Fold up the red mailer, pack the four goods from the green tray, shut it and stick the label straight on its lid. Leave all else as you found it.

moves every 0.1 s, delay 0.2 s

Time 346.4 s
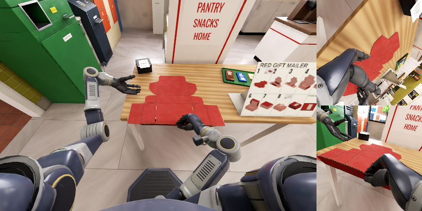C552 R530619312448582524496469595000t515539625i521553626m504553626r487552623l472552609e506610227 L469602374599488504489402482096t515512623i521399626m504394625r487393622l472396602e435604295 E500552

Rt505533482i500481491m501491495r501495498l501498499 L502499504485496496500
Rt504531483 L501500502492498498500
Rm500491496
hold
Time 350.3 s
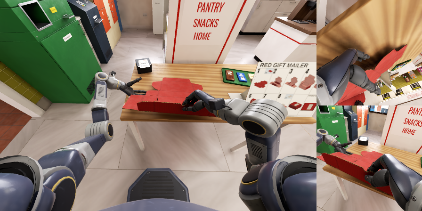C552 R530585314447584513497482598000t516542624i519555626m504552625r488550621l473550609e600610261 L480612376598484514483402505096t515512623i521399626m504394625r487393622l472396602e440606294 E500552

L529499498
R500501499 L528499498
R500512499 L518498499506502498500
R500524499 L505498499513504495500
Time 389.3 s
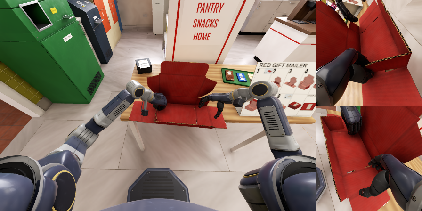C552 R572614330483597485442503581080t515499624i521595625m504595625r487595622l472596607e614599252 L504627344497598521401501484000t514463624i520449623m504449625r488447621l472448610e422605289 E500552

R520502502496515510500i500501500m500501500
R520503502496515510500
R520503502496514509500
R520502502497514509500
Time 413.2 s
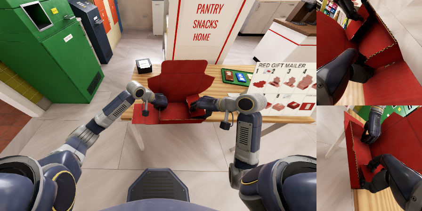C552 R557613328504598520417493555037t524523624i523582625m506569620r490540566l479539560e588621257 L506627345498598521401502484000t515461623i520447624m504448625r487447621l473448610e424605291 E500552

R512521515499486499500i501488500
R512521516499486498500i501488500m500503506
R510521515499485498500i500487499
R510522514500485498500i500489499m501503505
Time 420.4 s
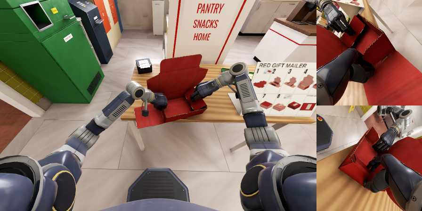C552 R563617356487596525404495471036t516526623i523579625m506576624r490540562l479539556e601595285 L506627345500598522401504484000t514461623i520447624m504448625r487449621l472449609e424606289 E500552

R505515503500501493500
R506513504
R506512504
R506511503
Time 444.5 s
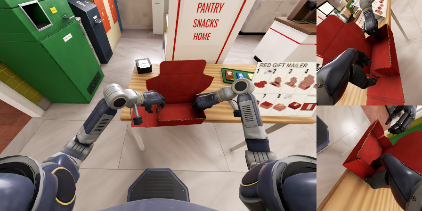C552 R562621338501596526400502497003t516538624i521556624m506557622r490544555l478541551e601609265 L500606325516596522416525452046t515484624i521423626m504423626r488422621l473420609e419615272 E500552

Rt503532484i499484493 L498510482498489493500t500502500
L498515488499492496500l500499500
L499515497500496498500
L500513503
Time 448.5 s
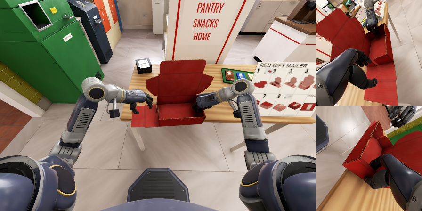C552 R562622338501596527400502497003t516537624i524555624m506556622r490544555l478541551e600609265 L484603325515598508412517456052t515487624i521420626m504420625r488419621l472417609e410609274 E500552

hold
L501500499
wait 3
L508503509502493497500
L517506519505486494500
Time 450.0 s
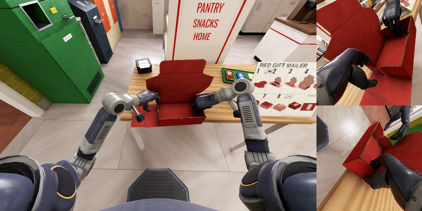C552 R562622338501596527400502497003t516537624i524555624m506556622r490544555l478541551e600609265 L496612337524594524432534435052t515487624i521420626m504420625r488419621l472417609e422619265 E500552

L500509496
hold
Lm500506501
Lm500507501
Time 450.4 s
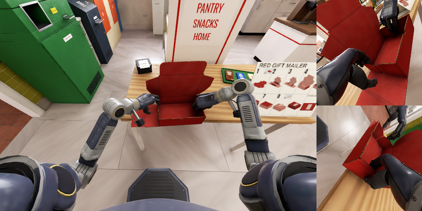C552 R562622339501596527400502497003t516537624i524555624m506556622r490544555l478541551e600609265 L496615336525593526433536436054t515487624i521420626m504415625r488419621l472417609e425623259 E500552

Rt502529486i497489495m499493497 Lm500508501
R500508500t501525489i497491496m499496498 L499508499m500509500e497499501
R500512500t501521492i498493497m499497499 L499509499m500510500
R500517500t501520492i498494497m500499499 L500509500
R500520500t501518493i499495498m500499500 L501509500m501511500
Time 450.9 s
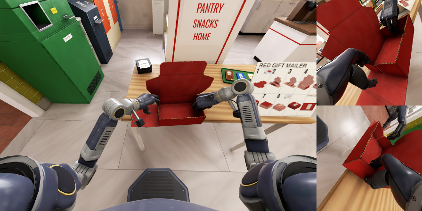C552 R562622339501596528400502497004t516537624i523555624m506556622r490544555l478541551e600609266 L496615336526593527433537436054t515487624i521420626m503415625r488419621l472417609e424623259 E500552

R501522500t501517494 Lm501512500
R501523500t501516494i499496499m500500501 Lm501513500
R501519499 Lm502515499
R502515499t501516495i499497499m500501500
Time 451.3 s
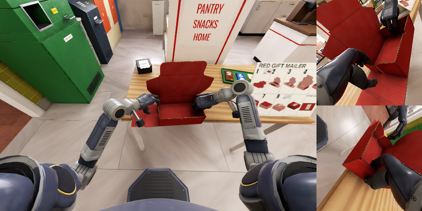C552 R562622340501596529400502497005t516535624i523555624m506556623r490543554l478541551e600610266 L496615336526593527433538436054t515487624i521420626m503415626r488419621l472417609e425623260 E500552

R501508499i500497499e501500498 L502509501496500502500m502516499
R501502499 Lm501516499
R501501500t501515495i500497499 L501510499m501516499
L500510498m500516498
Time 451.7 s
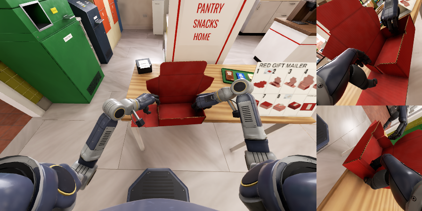C552 R562622339501596527400502497005t516536624i523556624m506558623r490544555l478541551e601609266 L496614336526593528434538436053t515487624i521420626m504417625r488419621l472417609e424623259 E500552

Rt501514495i499496498
hold
Lm501516498
Rt501513496i499496499 Lm501516499
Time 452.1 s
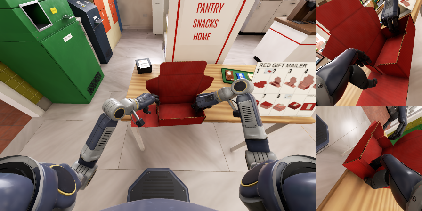C552 R562622339501596527400502496006t516536624i523556624m506558623r490544555l478541551e601609265 L496614336526593528434538435053t515487624i521420626m503418625r488419621l472417609e424623259 E500552

R500506500t501511496i500497499m500501500 L500508498
R500510500t501510497m500502501 L500507497
R501513500t501509497i500498499 L500507498
R501517499t500509497i500499500m500502501
R501520499 Lm501511498
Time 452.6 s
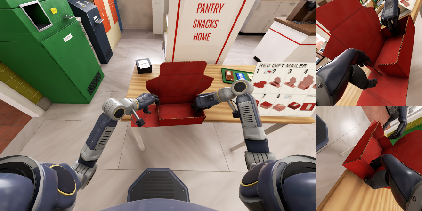C552 R562622339501596528400502497007t516535624i523555624m506559624r490543554l478541551e601609265 L496614336525593527433537435050t515487624i521420626m504423625r488419621l472417609e424622260 E500552

R502523499t500509497i499500500 Lm501508499
R502523499 Lm501502500
Rr500500504 Lm500494501
Lm500492501
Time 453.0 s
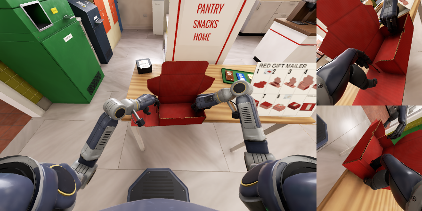C552 R562623340501596530400502497010t516533625i523555624m506560624r490542552l478541551e601610265 L496616336525594525433535435046t515487624i521420626m505433624r488419621l472417609e425623260 E500552

Ri501500500r500500505 Li500500499m500490501
Rl501500501 Lm499489501
Lm499489501
Li499503500m499489501
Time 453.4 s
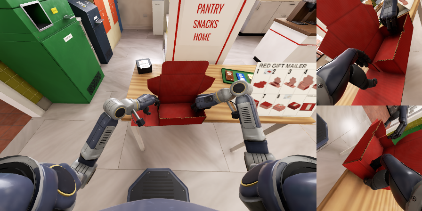C552 R562623339502596529400503497010t515532625i523555624m506560624r489542552l478541551e601610265 L496616336525594525433535435050t515487624i522417625m504426624r488419621l472417609e425622260 E500552

Li499505500m500490501
Li498506500
Rm500501500 Li498507500m501492501
Li498508500m501492501
Li498509500
Li498510499m502491501
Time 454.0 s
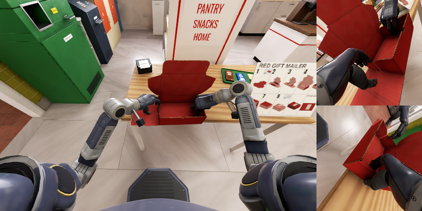C552 R562623339502596530400503497011t514532625i523555624m506561624r489542552l478541551e601610265 L496616336525594525433535435054t515487624i522416625m503421625r488419621l472417609e425622260 E500552

hold
Li498511499
L503502501
Rt501511497 Li498511500m503490502
Li498512500
Li498513499
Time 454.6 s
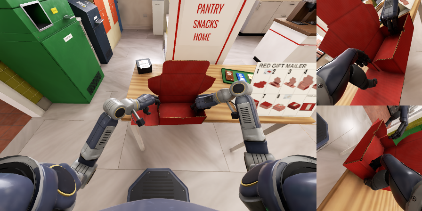C552 R562623339502596530400503497011t514532625i523555624m506561624r489542552l478541551e601610265 L496616336525594525433535434053t515487624i521416626m503421625r488419621l472417609e425622260 E500552

Lm503489501
Li498514498
Lm503488501
hold
Li498514498m504487501
hold
Li498515498
Lm504486501
Li498516498
Lm504485501
hold
hold
Li497517498m504484501
hold
hold
Li497518497m504483500
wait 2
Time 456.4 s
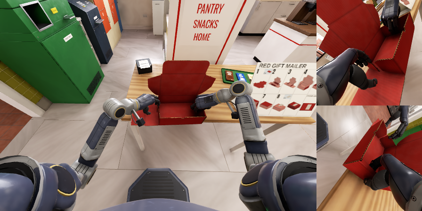C552 R562623339502596530400503497011t514532625i523555624m506561624r489542552l478541551e601610265 L496616336525594525434535434052t515487624i522418625m504422625r488419621l472417609e425622260 E500552

Li497519497m505482501
Lm505481501
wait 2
R503519500 Li497519497m505480501
R503515500t502519495i499497499m500496499r501500506l501500501 Li497520497
R502510500t504530488i498491496m500491496 Lm505479501
R501507500t505537483i498488495m500488494r500500505
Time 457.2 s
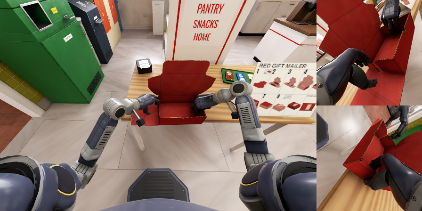C552 R562623339502596529400503497010t514532625i523555624m506561624r490542552l478541552e601610265 L495616336525594525434535434052t515487624i521418625m504422625r488419621l472417609e425623260 E500552

R500505500r500500504 Lm505478501
R500504500t505536483m499495498r500500503l500500499 Li497521497
Ri497489495m499495498
Lm506478501
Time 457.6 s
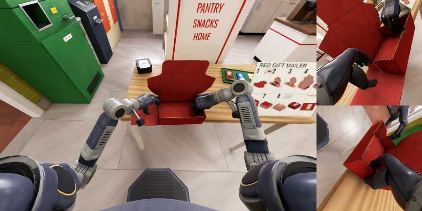C552 R562623339502596528400503497004t514534625i524553623m506554621r490543554l478541552e600610265 L495615336524594525434535434052t515487624i521418626m504421625r488419621l472417609e424622259 E500552

Li497522496m506477501
hold
Li497523496
Lm506477500
Li497524495
hold
Rr499500502
R499505500t504533485i499490496m500496499 Li497525495m507476500
R499506500t504527488i499493497m500499499
Rt503523491i499495498m500501500
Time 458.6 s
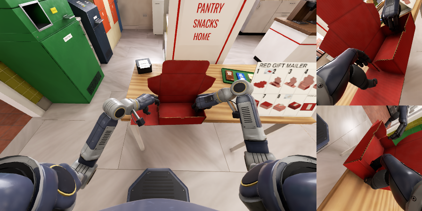C552 R562623339502596528400503497004t514534625i523553624m506554621r490543554l478541551e600610265 L495616336524594525434535433052t515487624i521418625m504421626r488419621l472417609e424623259 E500552

Rt503521493i499497499m500502501
Rt502518494i500498499m500503501 Li497526494
Rt502517494m500503501
Rt502516495i500499499 Lm507475499
Rt502515496i500499500m500502501 L503498498
Rt502514496 L505483495499502501500i497526494
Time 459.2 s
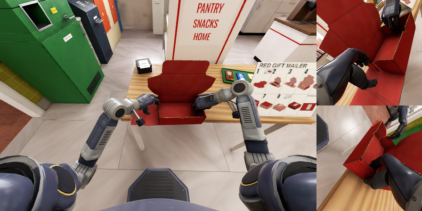C552 R562623338501596528400503497007t514533625i523554624m506557622r490543554l478541551e600610265 L495616336524594525434535433052t515487624i521418625m504421625r488419621l472417609e425623259 E500552

R499506500 L508468492497500500500t500499500i498514498m503487501r500503500l500503500
Rt502513496 L516470489494497498500t500493500i499507500m501498501r500506500l500506500
L523480486490493496500t501485499i500508500m501503500r500504500l500504500
L527486485488490495500t502476495i499513498m501505499r500504500l500503500
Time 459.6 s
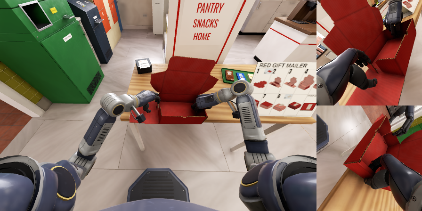C552 R562623338501596527400502497007t514534625i523555624m506558623r489543554l478541551e600610264 L498606333525595521437532429049t515485624i521419625m503422625r488422621l472420609e422618269 E500552

Rt502511497 L527489485487489495500t502474493i499517497m501507499l500502500
L526491487487489495500t501485496i500510498m500508499r500502500
L525493487488488494500t499515504i501496502m500501501r500503500l500503500e519491523
L523498488489487493500t498522506e519496514
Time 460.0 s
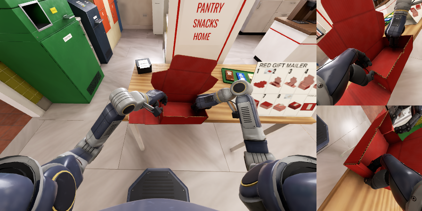C552 R562623338501596527400502497007t514535625i523555624m506558623r489543554l478541551e600610264 L510601326530595507452521415010t517458619i520436623m504431624r488425622l473423609e429613282 E500552

L522502489490487493500t499516504i500495502m500498501r500503500l500503500e519501506
L521507490491487492500e519504499
Ri499497499 L520510491492486492500t500499500m500499500r500502500l500502500
L518513492492486492500t500494499i500503499m500501500
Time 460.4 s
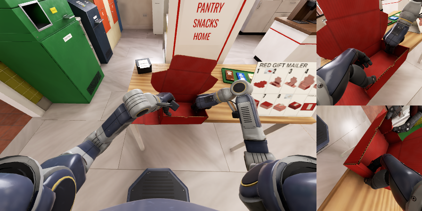C552 R561623338501596527400502497007t514535625i523555625m506558623r489543554l478541551e600610264 L520601322539592499472511405033t515477624i521429626m504429625r488429621l473427609e438613286 E500552

Rt502510497 L518515492493487492500t500498500i500502500m500503500r500502500l500502500
L518516493495489494500t500496499i500503499m500501500l500502500
L517517494497492495500t501491498i500506499m500502499r500503500l500503500
L514517496498495497500t502482495i500511497m500504499
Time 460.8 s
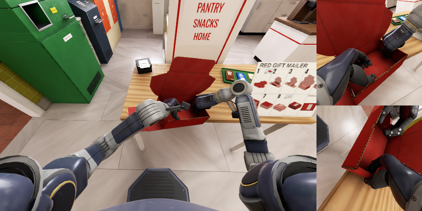C552 R561623338501596527400502496007t514535625i523555624m506559623r489543555l478541551e600610265 L529607319550587499492503400026t515472624i521432625m504431625r488431621l473429609e444617282 E500552

L512517497499497498500t502483495i500510498m500505499r500503500l500503500
L512518498t502482493i500511497m500507499
L512518498501499500500t501492497i500506499r500504500l500504500
L508513498502500500500t501492497i499507498m500505499
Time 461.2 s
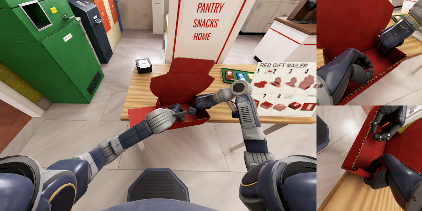C552 R561623338501596527400502496007t514534625i523555624m506559623r489544555l478541551e600610265 L535615318553585499498501400000t517453618i521443623m504436624r488434621l473432609e446620277 E500552

L504506498t500496499i499506498r500505500l500505500
L501503498501500500500t502487494i499511496m500505499
L501502498501500500500t502485493i500513496m500505499r500505500l499506500
L500501498501500500500t503485492i500514495
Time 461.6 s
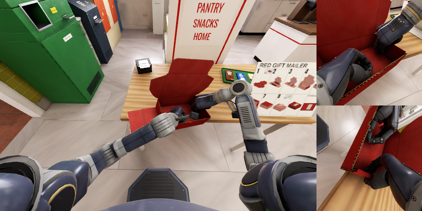C552 R561623338501596527400502496007t514534625i523554624m506559623r489544555l478541551e600610265 L537618318553585501498503400000t516451618i520443623m504441623r488438622l473436609e447621276 E500552

L500501498501500500500t503485492i499515494m500504499r500505500l499505500
L500501498501500500500t503485492i499516494m500504499r500505500l499504500
hold
Lt503484492i499517493m500504499l499502500
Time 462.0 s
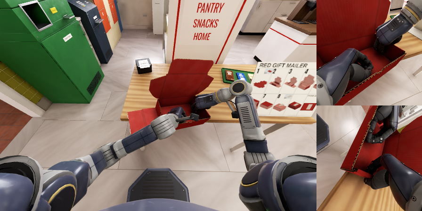C552 R561623338501596527400502496008t514534625i523554624m506559623r489544555l478541551e600610265 L537618317553585503498504400000t515449618i521443624m504445622r488443622l473442609e447621275 E500552

Li497517493m500504499r500503500l499502500
Lt503484491m500505499l499502500
Lt504483491l499502500
Li500519492m501505498r500502499l500502500
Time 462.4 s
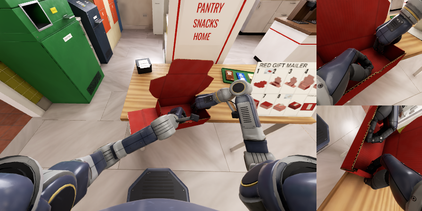C552 R561623338501596527400502496008t514534625i523554624m506559623r489544555l478541551e600610265 L537618317553585503498505400000t514448619i520444625m504446623r488446622l473444609e447621275 E500552

Lr500502499
Rt503515496i499495498m500499500 Lt504482490m501505498r500503500l499502500
R502502500t504525490i498490495m500494497r500499502l501500501 Lt504483490i495515493m500506497
R502501500t505535484i498486493m500489495 Li495511495l499501500
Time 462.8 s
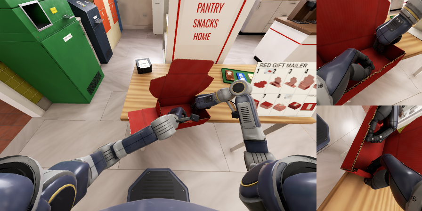C552 R561623338501596527400502496007t514534625i523554624m506559623r489544555l478541551e600610265 L537618317553585503498505400000t515446618i525451623m504445624r488448622l474446609e447621275 E500552

Rt506535483i498486493l501500500 Li497512494
Rr500500501 L499501500i500513494
L498498504e497497505
L498494508t503488493m501506498
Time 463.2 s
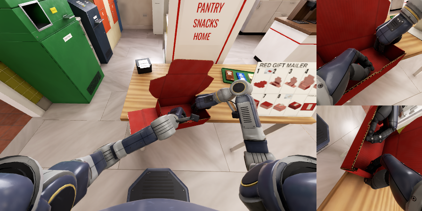C552 R561623338501596528400502496004t515535624i524553623m506557623r490544555l478541552e600610265 L537618317553585503498505400000t515442616i524454622m503446623r488449622l473447609e446621275 E500552

L498486507t502497499i496503499m501502500r500498500l499499500
L499479503t500513506i497495502m500497502r500495500l499495500
L500474500t499523508i498489503m500494502r500493500l500493500
L501473500t500524509i500489503m500493502r500493500
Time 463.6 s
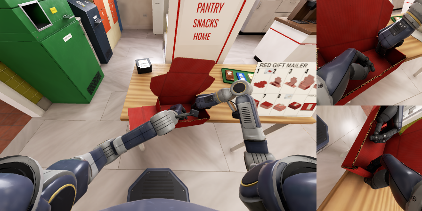C552 R561623338500596528400501496004t515536624i524553624m506557623r490544555l478541551e600610264 L537613320553585502498504400000t515441616i522453623m504448623r488447622l472446609e447618280 E500552

L501473499t501525509i499487503m500492502r500494500l500494500
Ri496485493l500501499 L501475498t501525509
L500480497t501527509i500486503m500490502r500496500l500495500
L500485495t501525509i500488503m500492502r500499500l500499500e505490511
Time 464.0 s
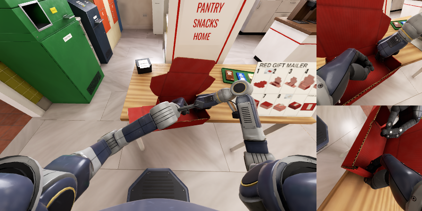C552 R561623338500596528400501496004t515536624i525553624m507557623r490544555l478542551e600610264 L537601320553585503498504400000t514442616i521451622m504447623r488440622l472438609e452612288 E500552

L500490493t501530509i500484504m500490502r500495500l500495500
L501494492t501527509i501487504m500492502r500499500l500499500
L501495491t501531509i501483504m500490502r500494500l500494500
L501495491t501527510i501486504m500492503r500501500l500501500
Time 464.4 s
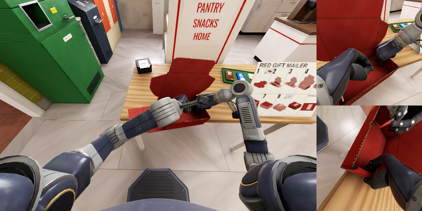C552 R561623338500596528400501496004t515535624i528552623m507557623r490544555l478542551e600610264 L538597317553585503498504400000t514443615i521451621m503445622r488436622l473433609e454609291 E500552

Rt506535483i492485492m499492496 L500495491t501533510i501479505m500486503r500493500l500493500
L500495491t501534510m500486503
Lm500486503
R499501500 L500499498t503525506i499484503m501492502
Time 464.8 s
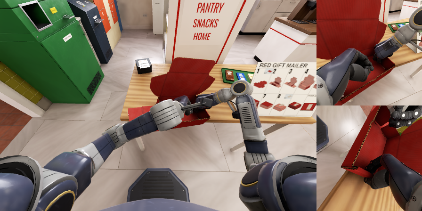C552 R561623338500596527400501496004t515536624i519554624m506556622r490544555l478542551e600610264 L538595314553585503498504400000t512453619i522445623m503436624r488430622l473428610e456608292 E500552

Ri502484493m500494498 Lm501497501
hold
hold
hold
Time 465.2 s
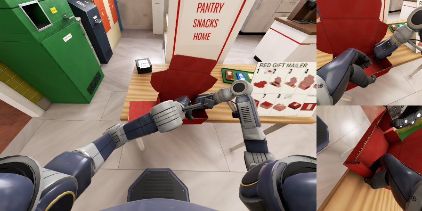C552 R561623338501596527400502496004t515536624i518554624m506555622r490544555l478542551e600610265 L538595313553585503498504400034t515478625i521429626m504429626r488428622l473426609e456608292 E500552

Rt505534484i502483492 L498499500
hold
hold
L499499499
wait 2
R499501500500502498500
R498501500500503496500
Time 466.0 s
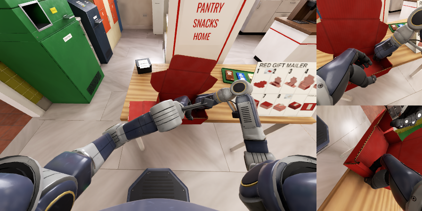C552 R561623338501596527400502496004t514536624i517554624m506555622r490544555l478542551e600610265 L538594313553585503498504400034t515478625i521429626m504429626r488428622l473426609e456608292 E500552

R498502500500504495500t504533484i502482491
R498502500501504494500
R498502500500503494500
R498502500500503494500i498484492
